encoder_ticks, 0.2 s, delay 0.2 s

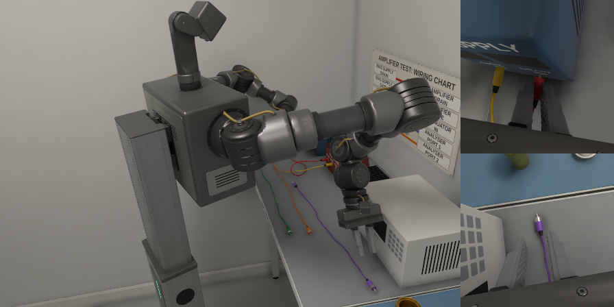R joints 102 28 -143 129 -73 -9 111, 343 -387 107, -13 -45 -88, -96 28 0, 26. L joints 84 26 -122 72 -39 -30 -77, 719 311 57, 60 18 -78, -37 -80 -47, 11. Torso joints 838. Base. Camera -293 -930 836, 38 81 -45, 88 -47 -11
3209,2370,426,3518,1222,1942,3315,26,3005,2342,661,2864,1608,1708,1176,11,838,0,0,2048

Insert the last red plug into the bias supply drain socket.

3209,2371,426,3512,1223,1944,3308,26,2999,2321,664,2820,1615,1729,1163,0,838,0,0,2048
